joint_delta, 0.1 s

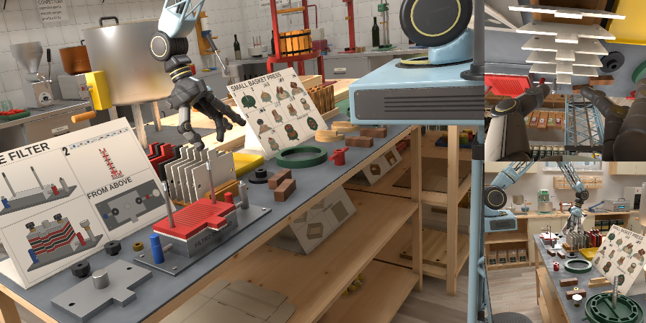R joints -11 41 -3 103 9 56 99, 622 112 179, -35 4 -94, -12 -99 0, 57, tips 0 -41 176, 30 124 157, 0 39 178, -30 119 162. Torso joints 659. Base. Camera -110 1036 472, 54 -79 -30, -84 -52 -13

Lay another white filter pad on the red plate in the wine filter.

R499509501498501493500498t500502500i500500500m500498500r500506494 B500500500
